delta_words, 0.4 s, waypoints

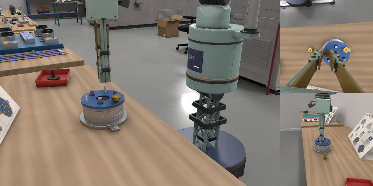R -111 252 794, 0 100 1, 27 1 -96, 23. Camera 1231, 0 37 93, 100 1 0

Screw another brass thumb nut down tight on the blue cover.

R down 8 tipnear 1 ccw 12 close 8
